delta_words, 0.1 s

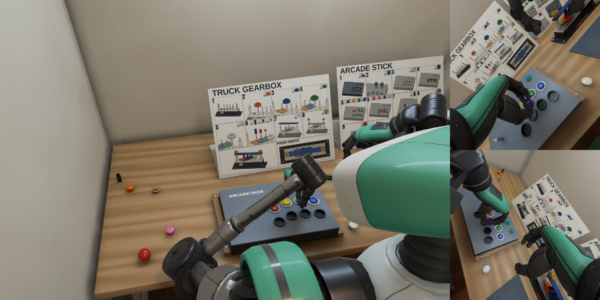R 341 584 653, 0 100 0, -74 0 67, 45, tips 15 17 124, 24 76 126, 6 77 125, -10 40 66, -21 39 60. L 194 680 620, -1 100 0, -13 0 -99, 17, tips 15 -30 124, 24 -62 125, 6 -62 125, -10 -42 56, -22 -42 51. Base. Camera 789, -1 63 78, 100 2 0

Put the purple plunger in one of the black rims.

R right 0 open 1t500500500i500500500r500500500l500500500 L right 15 down 20 near 3 cw 2 close 15t501489497i499506498m500506497r500500500l501500500
